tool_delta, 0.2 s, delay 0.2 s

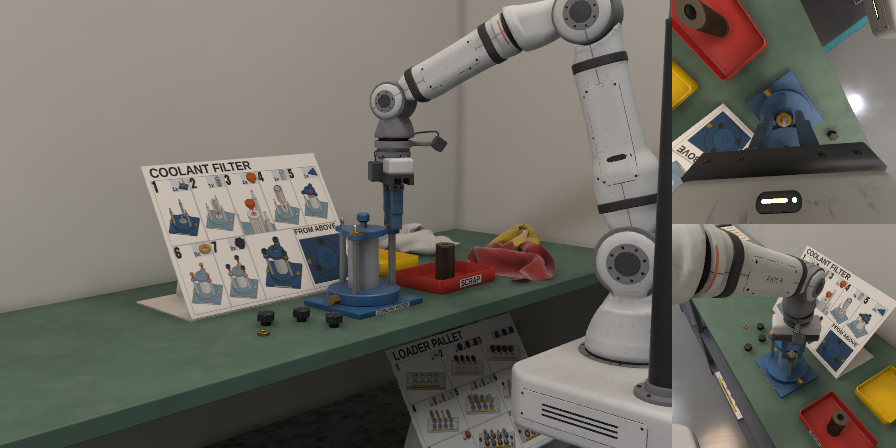R 104 246 1566, 0 100 -1, 22 -1 -98, 32. Camera 401, 0 16 99, 100 1 0

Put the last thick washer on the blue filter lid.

R500500484500500500500
